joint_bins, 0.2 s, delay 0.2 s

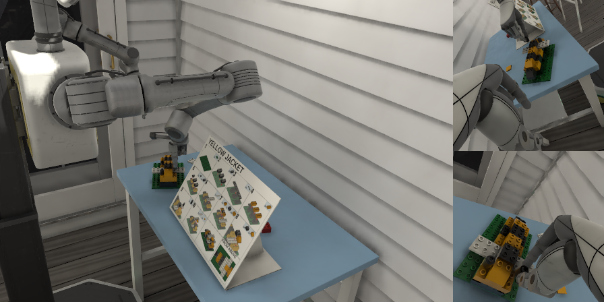R joints 91 27 -105 110 -139 36 -109, 447 88 842, 0 0 -100, 49 87 0, 2, tips 16 37 134, 17 63 136, 7 49 68, -11 47 60. L joints 40 98 -62 110 133 -50 -79, 450 468 903, 0 0 -100, -18 98 0, 26, tips 14 -21 134, 17 -80 135, 6 -47 80, -11 -44 71. Torso joints 739. Base. Camera -99 -1097 1572, 49 74 -46, 85 -52 6

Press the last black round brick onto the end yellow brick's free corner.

127 127 128 127 127 129 128 0 128 128 128 128 128 128 128 128 128 128 128 128 128 128 128 128 128 128 128 65 128 128 128 128 128 128 128 128 128 128 128 128 128 128 128 128
